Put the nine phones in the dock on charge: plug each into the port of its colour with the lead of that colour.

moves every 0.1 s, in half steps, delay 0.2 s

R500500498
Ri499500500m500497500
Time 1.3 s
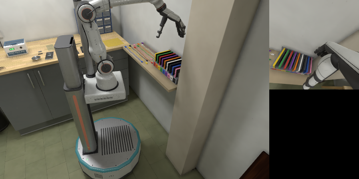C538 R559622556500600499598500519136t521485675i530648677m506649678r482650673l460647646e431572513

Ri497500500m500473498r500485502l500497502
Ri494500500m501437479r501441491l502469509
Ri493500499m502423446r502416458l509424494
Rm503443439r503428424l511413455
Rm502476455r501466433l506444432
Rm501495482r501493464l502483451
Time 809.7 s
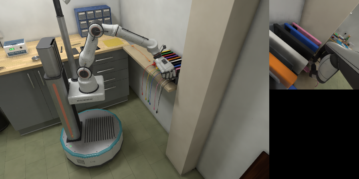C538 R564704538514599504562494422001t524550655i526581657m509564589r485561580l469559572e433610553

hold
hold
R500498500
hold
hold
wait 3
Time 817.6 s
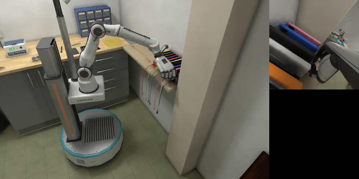C538 R564704538514599502552494415001t524550655i526581657m509564589r485561580l469559572e436611555

hold
hold
hold
hold
R498498498
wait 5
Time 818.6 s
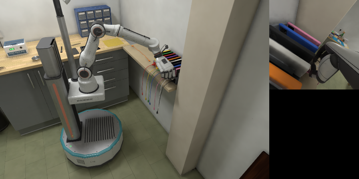C538 R564704538514599502552494415001t525550655i526581657m509564589r485561580l469559572e436611554

R500498500
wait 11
R498498498
R498498496
hold
hold
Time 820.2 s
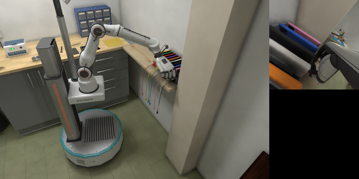C538 R565704538514599502552494415001t525550655i526581657m509564589r485561580l469559572e436611554

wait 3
R500498500
hold
Ri501494497
hold
hold
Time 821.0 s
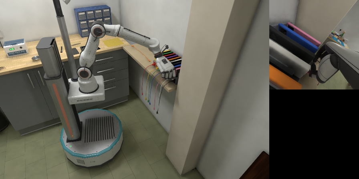C538 R565704537514599502552494415001t525550655i526581657m509564589r485561580l469559572e436611554

hold
hold
R496498500
R496498498
R496498498
hold
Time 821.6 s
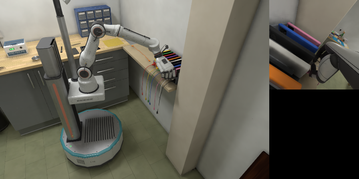C538 R564704537515599502552494415001t525550655i526581657m509564589r485561580l469559572e436611554

hold
hold
R498496498500496500500
R498496498500492500500
R498496500500490500500
R498496500500490498500
